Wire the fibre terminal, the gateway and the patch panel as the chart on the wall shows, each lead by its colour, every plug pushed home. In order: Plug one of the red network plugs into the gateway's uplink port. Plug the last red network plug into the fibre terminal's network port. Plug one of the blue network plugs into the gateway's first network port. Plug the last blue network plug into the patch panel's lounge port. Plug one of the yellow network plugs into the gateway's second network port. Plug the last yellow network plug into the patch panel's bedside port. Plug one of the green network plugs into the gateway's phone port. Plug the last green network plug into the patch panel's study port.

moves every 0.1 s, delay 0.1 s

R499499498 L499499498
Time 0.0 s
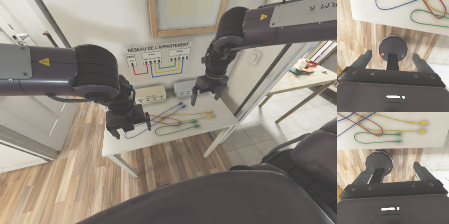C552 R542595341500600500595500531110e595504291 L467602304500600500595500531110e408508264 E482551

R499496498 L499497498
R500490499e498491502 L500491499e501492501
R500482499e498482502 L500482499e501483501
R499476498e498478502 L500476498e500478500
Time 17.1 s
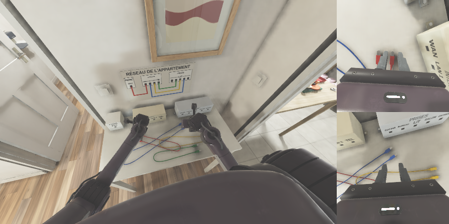C552 R531653347496587550600500508030e576624242 L448682345470595513526495597026e437619252 E482551

L500507499
hold
hold
L499499499500500500474
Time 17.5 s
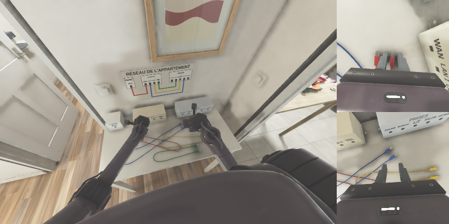C552 R531653347496587550600500508030e576624242 L448685345470595513526495597026e438619252 E482551

hold
hold
hold
hold
hold
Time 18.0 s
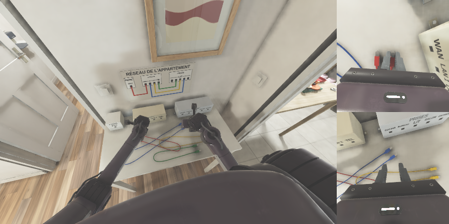C552 R531653347496587550600500508030e576624242 L448685345470595513525495597012e438619252 E482551

hold
hold
R496499496500499500500 L500494498
R491498494500497500500 L500488498
R485498490499495501500 L499481497502501498500
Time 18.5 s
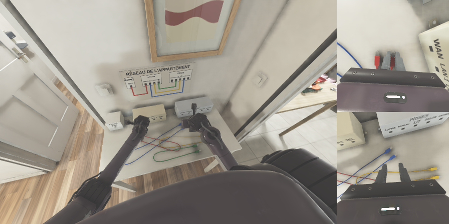C552 R531653347496587550600500508030e576623242 L448684345470595513526495597011e438619252 E482551

R478497486498493501500 L500476496504501497500
R472496481498491501500 L500479491509502494500
R469494479498489501500 L502484486515504490500
R466493477498487502500 L503488483519505488500
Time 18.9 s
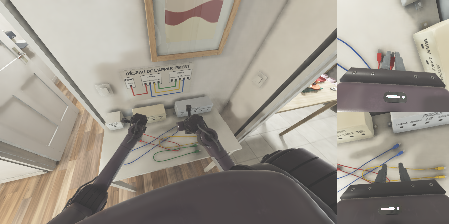C552 R522652342490588547598501519030e574624240 L448676343476595520527487595011e435622245 E482551

R465493476498487502500 L503489481522505487500e508514437
R465493476498487502500 L503489480523506487500e519509433
R465493476499487502500 L503488481523506487500e531503436
R465493476499488503500 L503488481524505487500e534497442
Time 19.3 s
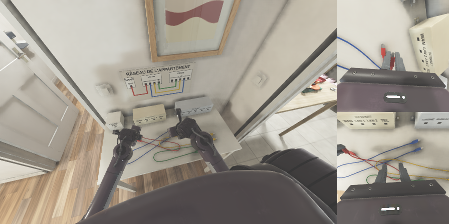C552 R507650332479589541593505537030e568625238 L450670336496586550529453583011e439628219 E482551

R466493477500488503500 L503488480524505487500e526492450
R465493477500487503500 L503488479524505487500
R465493477500487503500 L503487478524505487500
R464494477500488503500 L503487479522505487500
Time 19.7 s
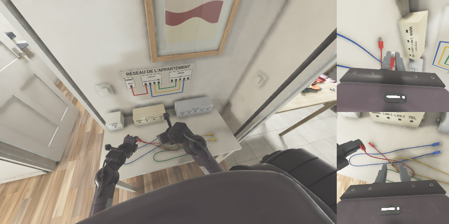C552 R492647322468588536584508554030e565625238 L451665328515562577522422559011e450625196 E482551

R465496478501488504500 L503488480521505488500
R467500481501489504500 L503490483518504491500
R468503484501490503500 L502491486515503493500
R470505486501491503500 L502493489512502494500
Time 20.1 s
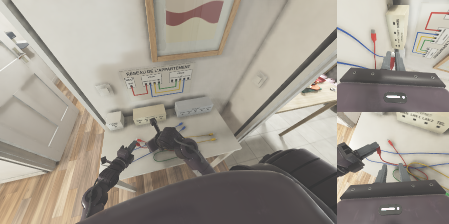C552 R476645313458586530572512568030e563626240 L452660319529532590511405530011e450621185 E482551

R472506488501492503500 L501494490510502495500
R480505491501494502500 L501496493507502497500
R487502494501496502500 L501497495505501498500
R494500496 L501498497
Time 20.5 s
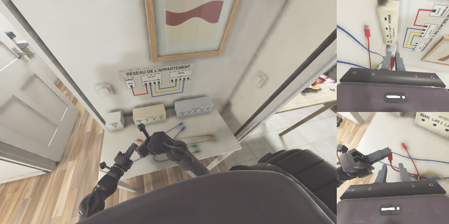C552 R465648308452584526563513577030e562627245 L452657315533516593505401516011e448619183 E482551

hold
hold
hold
hold
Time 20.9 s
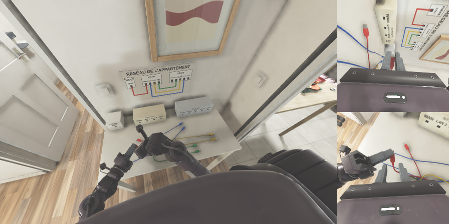C552 R463648307450583526562513578030e562627246 L452657315533514593504401513011e448619182 E482551

R501500499
L501499500
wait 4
R500500500
R498503501
R496507502
